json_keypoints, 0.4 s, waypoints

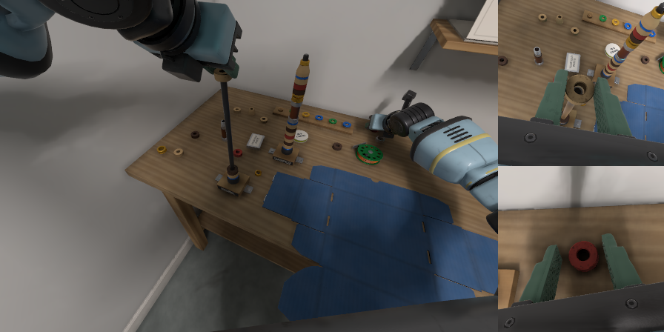R 739 -536 819, 71 -27 -65, -34 -94 2, 44. L 540 3 1127, 68 -35 -65, -46 -89 0, 29. Base. Head -6 49. Camera 208 -8 1257, 66 -7 -75, -10 -99 0
{"right": {"points": [653.4, -503.7, 896.6, 749.5, -505.2, 818.0, 728.0, -565.8, 819.1]}, "left": {"points": [457.9, 44.1, 1204.8, 528.4, -19.2, 1127.2, 550.7, 24.4, 1127.4]}, "base": [0.0, 0.0, 0.000], "head": [-0.101, 0.851]}

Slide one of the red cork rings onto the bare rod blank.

{"right": {"points": [653.2, -503.9, 896.7, 746.2, -514.6, 818.2, 731.0, -557.3, 819.1]}, "left": {"points": [457.8, 44.3, 1134.6, 529.3, -17.5, 1057.3, 549.8, 22.6, 1057.4]}, "base": [-0.1, 0.0, 0.000], "head": [-0.101, 0.849]}
